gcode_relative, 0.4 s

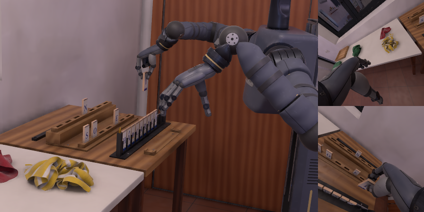R 481 -310 229, 2 -1 -100, 93 -37 3, 3, tips 15 37 124, 24 55 125, 7 55 125, -10 42 56, -22 42 51. L 381 438 293, 0 0 -100, -100 0 0, 96, tips 15 12 123, 21 -106 124, 4 -106 125, -13 -107 122, -28 -104 102. Base. Camera 515 1777 654, -5 -97 -25, -100 3 6

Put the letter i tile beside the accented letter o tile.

T1 G91 G1 X-52.6 Y-33.1 Z-57.8 A0.0 B0.0 C0.0 S0.0
